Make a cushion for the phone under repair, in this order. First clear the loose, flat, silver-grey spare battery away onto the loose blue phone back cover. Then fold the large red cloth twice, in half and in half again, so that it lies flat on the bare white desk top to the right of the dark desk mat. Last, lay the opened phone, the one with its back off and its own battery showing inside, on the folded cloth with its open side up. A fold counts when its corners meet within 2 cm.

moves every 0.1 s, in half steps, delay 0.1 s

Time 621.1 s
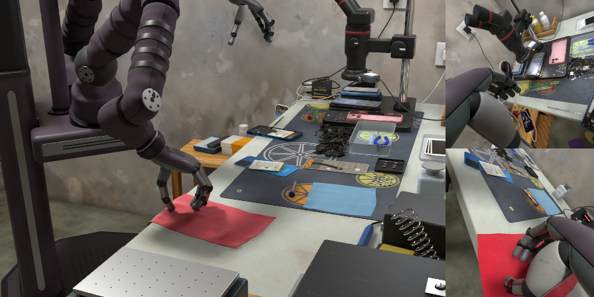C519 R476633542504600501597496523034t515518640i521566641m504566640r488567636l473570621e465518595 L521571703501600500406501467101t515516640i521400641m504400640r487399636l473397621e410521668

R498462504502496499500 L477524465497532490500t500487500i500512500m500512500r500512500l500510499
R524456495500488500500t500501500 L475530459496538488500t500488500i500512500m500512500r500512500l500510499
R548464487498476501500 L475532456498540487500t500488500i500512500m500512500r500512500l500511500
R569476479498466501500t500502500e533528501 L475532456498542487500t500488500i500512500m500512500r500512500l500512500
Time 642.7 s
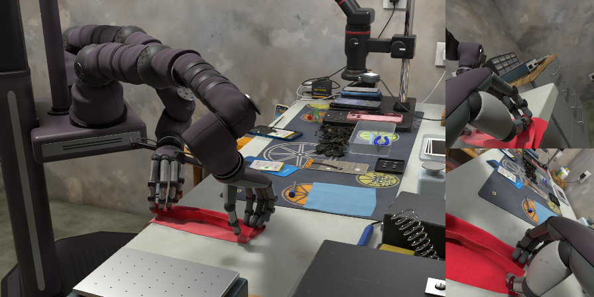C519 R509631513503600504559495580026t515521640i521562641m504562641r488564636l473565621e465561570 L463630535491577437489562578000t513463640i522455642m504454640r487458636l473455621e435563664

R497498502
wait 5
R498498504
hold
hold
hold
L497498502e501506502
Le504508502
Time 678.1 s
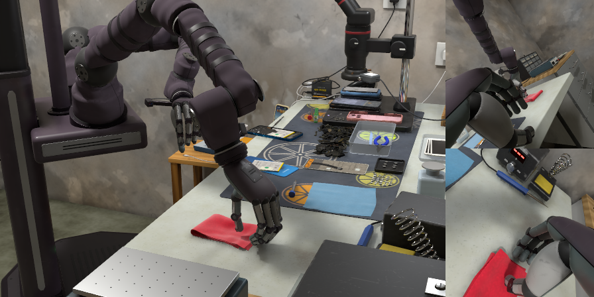C519 R513631505486599508585516449032t515519640i521566640m504565641r488566636l473568621e466529585 L473618599507574433482567572030t515480640i521435641m504435641r487435636l473432621e467571743

hold
hold
R502498506504506502500
R505498511510512503500
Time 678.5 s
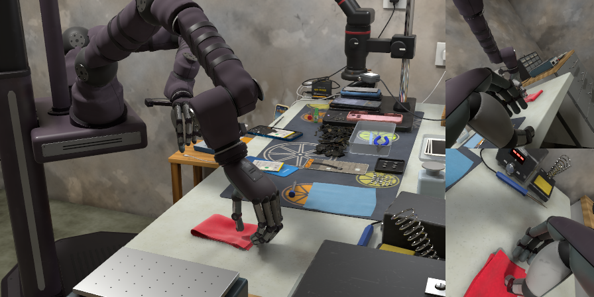C519 R513630505487599509584516448032t515519640i521566640m504565641r488566636l473568621e466529585 L473618599507574433482567572030t515480640i521435641m504435641r487435636l473432621e467571743

R509498516512516503500
R507498517511516505500
R501498514508512504500
R495498514
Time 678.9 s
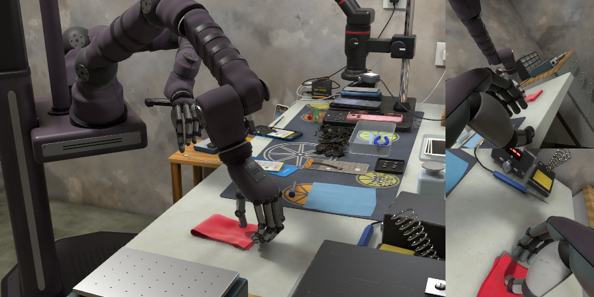C519 R515631508485597517578522442032t515519640i521566640m504565641r488566636l473568621e468530587 L473618599507574433482567572030t515480640i521435641m504435641r487435636l473432621e467571743

R489498508
R486498508
R486498508
R489498508
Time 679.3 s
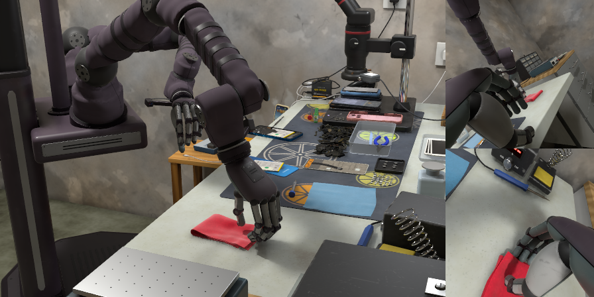C519 R513631510485597517578523441032t515519640i521566640m504565641r488566636l473568621e468529587 L473618599507574433482567572030t515480640i521435641m504435641r487435636l473432621e467571743

R492496506
R495496504
hold
hold
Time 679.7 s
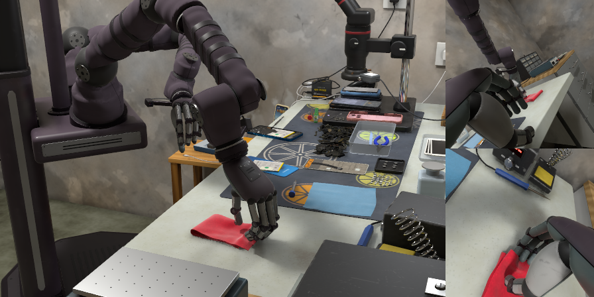C519 R512631510485597517578522441032t515519640i521566640m504565641r488566636l473568621e467528587 L473618599507574433482567572030t515480640i521435641m504435641r487435636l473432621e467571743

hold
R502496499504500505500t500503500i500499500m500499500r500494500l500494500
R505492496504498509500t500507499i500497499m500498499
R508490494505496514500t500505500i500495500m500495500l500496500
R508490494505494514500t500504500m500495500r500496500l500496500
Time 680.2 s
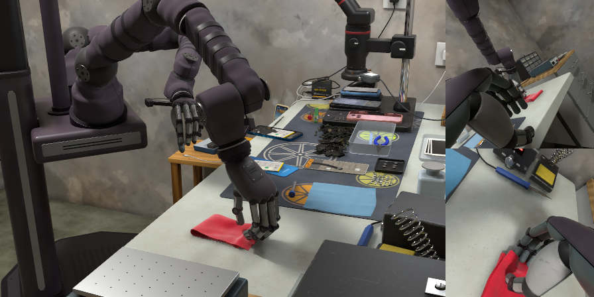C519 R513630510480596519577528443024t515524639i521563640m504563640r488560636l473563621e469531587 L473618599507574433482567572030t515480640i521435641m504435641r487435636l473432621e467571743

R506492495506494515500t500503500i500497500m500496500l500497500
R506494495506494515500t500503500i500496500m500495500r500495500l500495500
R506496495505494514500t500503500i500496500m500495500
R506498495505494514500t500503500i500496500m500495500r500495500l500496500
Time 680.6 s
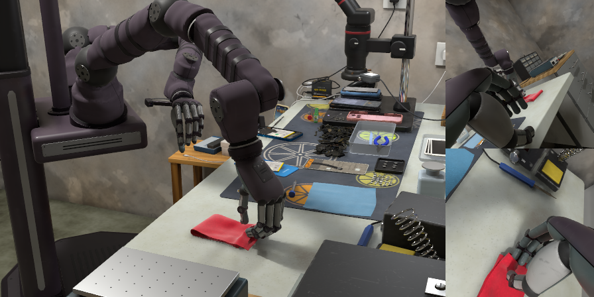C519 R514629509471593522576536446016t515527639i521558640m504557640r488556636l473558621e472535586 L473618599507574433482567572030t515480640i521435641m504435641r487435636l473432621e467571743

R505498496t500504500i500496500m500495500r500497500l500497500
R503500498i500496500m500495500r500495500l500495500
Rt500504500i500496500m500495500r500495500l500495500
R502500499t500504500i500496500m500495500r500495500l500495500
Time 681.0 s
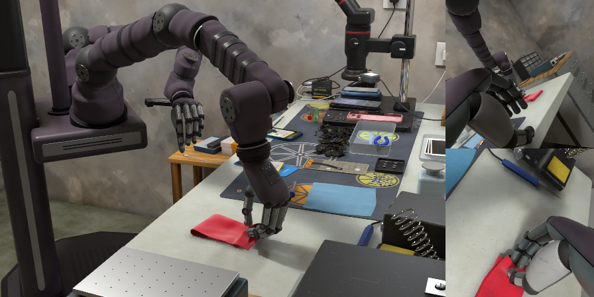C519 R515629508466591523576541449005t515532639i521553640m504550641r488549636l473552621e474541584 L473618599507574433482567572030t515480640i521435641m504435641r487435636l473432621e467571743

Rt500504500i500496500m500495500r500495500l500495500
Rt500504500i500495500m500495500r500495500l500495500
Rt499504500i500495500m500495500r500496500l500496500
Rt499505500i500495500
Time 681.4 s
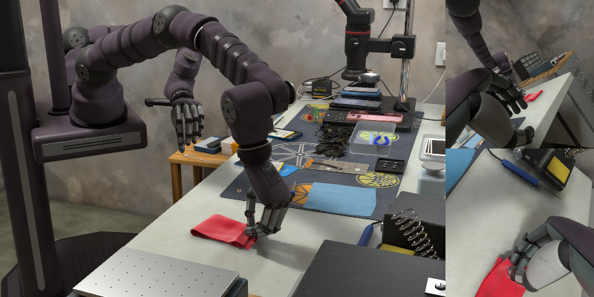C519 R515629508466591523576541449000t515535640i521548641m504545641r487544636l473547621e474542584 L473618599507574433482567572030t515480640i521435641m504435641r487435636l473432621e467571743

Rt500506500i499494500
Rt500503499i499497499
Rt501510497i499493497m500497498
Rt501517494i499490495m501495497
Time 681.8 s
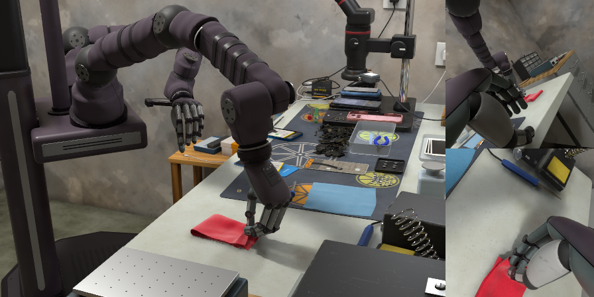C519 R515629508466591523576541449000t515535641i521547642m504542641r487542636l473545621e474542584 L473618599507574433482567572030t515480640i521435641m504435641r487435636l473432621e467571743

Rt502520493i498488494m501495497
hold
Ri497489495
hold
R494498505
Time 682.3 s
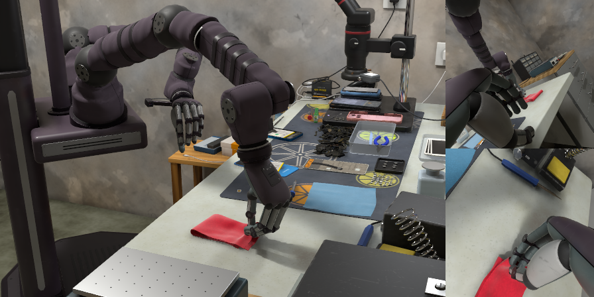C519 R515629508466591523576541449000t514537640i521547642m504541640r488542636l473545621e474541584 L473618599507574433482567572030t515480640i521435641m504435641r487435636l473432621e467571743

R490498507
R487498509
R487498509
R487500509
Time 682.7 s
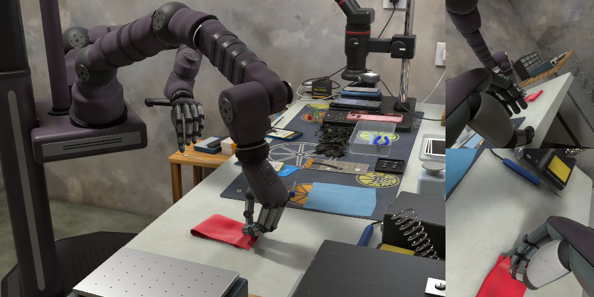C519 R514630509466591523576541449000t514537640i521547642m504541640r487542636l473545621e473539585 L473618599507574433482567572030t515480640i521435641m504435641r487435636l473432621e467571743

R487500509
hold
hold
hold
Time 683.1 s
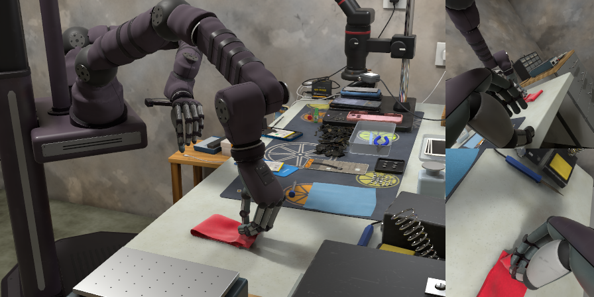C519 R512630510466591523576541449000t514537640i521547642m504541640r487542636l473545621e473538586 L473618599507574433482567572030t515480640i521435641m504435641r487435636l473432621e467571743

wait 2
R508496497t503521492i498487494m500496498
R514496492
R516492488498500497500t502512495i499493496m500502499r500505500l500505501
R512486489494500492500t501497498i500506498m500511500r500512500l500509500
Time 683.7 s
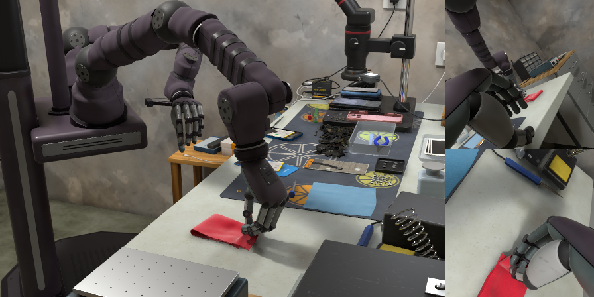C519 R515630509467592523576540449000t514538640i521547642m504541640r488544636l473546621e473540585 L473618599507574433482567572030t515480640i521435641m504435641r487435636l473432621e467571743

R504474495491498484500t501486500i500515500m500517503r499517501l500519500
R492466503485498476500t501483501i500514500m500513502r500510499l500514500
R472468513483496470500i500509500m500510500r500508500l500509500
R455476523482496469500
